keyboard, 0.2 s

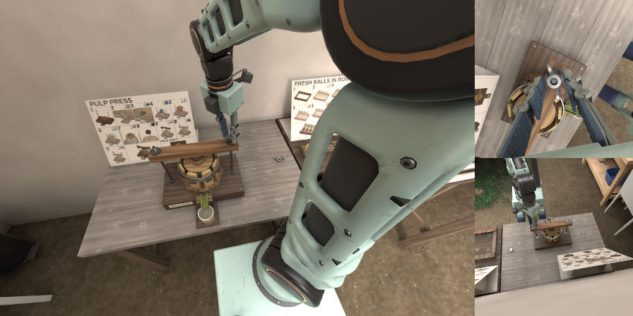R -26 390 418, 8 99 9, 77 -1 -63, 32. Base. Camera 668, 0 78 63, 100 0 0

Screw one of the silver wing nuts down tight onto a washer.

> r1
